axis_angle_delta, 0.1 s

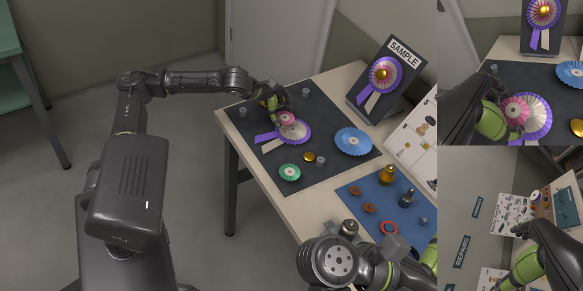R 510 -244 420, 95 31 -6, 28 -91 -31, 96, tips 15 -12 123, 21 106 124, 4 106 125, -13 107 122, -28 104 102. L 516 397 60, 33 -38 -86, -76 -65 -1, 36, tips 15 -12 125, 15 -81 125, 6 -45 63, -10 -43 56, -22 -42 51. Base. Camera 100 -394 965, 17 62 -77, 96 -27 -1

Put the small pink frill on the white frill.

right position: 0.0 0.0 0.0; rotation: 0.57 -0.72 0.39 0.1
left position: 1.8 -1.7 -0.5; rotation: 0.16 -0.18 -0.97 1.6; gripper: 2.1; thumb: 0.1 -0.9 0.0; index: 0.1 0.9 -0.1; middle: 0.0 0.0 0.0; ring: 0.0 0.0 0.0; little: 0.0 0.0 0.0
base: 0.0 0.0 0.0
